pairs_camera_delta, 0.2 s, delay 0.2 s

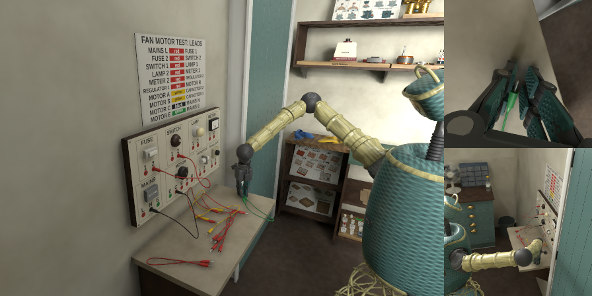R 109 238 1396, -2 94 35, 92 -12 38, 16. Base. Camera 1500, 2 -94 -34

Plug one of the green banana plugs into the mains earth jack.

position x=+0 y=+0 z=-1 rotation rx=-0.1 ry=+0.0 rz=+0.0 grip=-16 | base forward=+0 left=+0 turn_left=+0.0
